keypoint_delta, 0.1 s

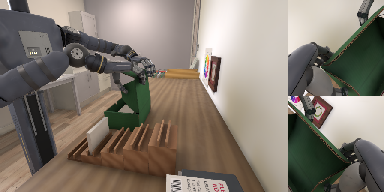R -46 137 549, 41 88 23, 84 -47 29, 57, tips 14 11 124, 21 83 126, 4 83 125, -13 83 121, -28 85 109. L -1 137 723, 26 88 -39, -61 46 64, 56, tips 15 -11 124, 21 -82 125, 4 -82 125, -12 -83 122, -28 -85 109. Camera 327, -1 31 95, 100 2 0

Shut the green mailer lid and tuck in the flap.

R487525506514496500503495498t501500500i500500500m500500500r500500500l500500500 L485525500514496496506496503t500499501i500500500m500500500r500500500l500500500
